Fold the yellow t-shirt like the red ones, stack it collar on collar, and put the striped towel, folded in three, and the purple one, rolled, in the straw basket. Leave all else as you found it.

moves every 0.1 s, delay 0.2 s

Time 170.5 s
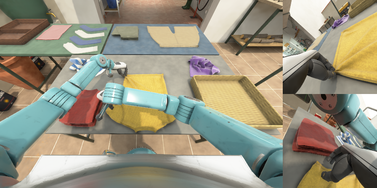C556 R455618308500600500425500566036t515521624i521572625m504573625e545584287 L469628376510599509427514433000t515461625i521447626m505448626e423579290 E500556

R500517499e503493506
R500519499e502494505
R499518498e501495504
R499515498e500499501
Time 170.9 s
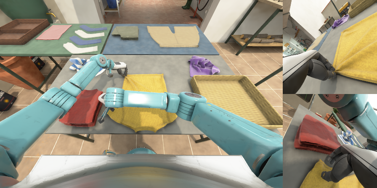C556 R455624308500600501425500566036t515521624i521572625m504573625e546582289 L469628376510599509427514433000t515461625i521447626m505448626e423579290 E500556

R500510499e500501499
R500507499
hold
hold
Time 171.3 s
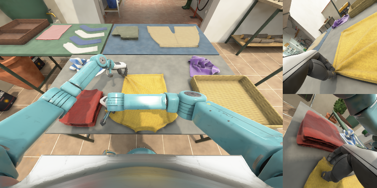C556 R454630307500600500425500566036t515521624i521572625m504573625e546581289 L469628376510599509427514433000t515461625i521447626m505448626e423579290 E500556

hold
Rt500504500i500495500m500495500
R501501499
R502502498t500504500i500495500m500495500
Rt500504500i500495500m500495500
R502502499t501504500i500495500m500495500
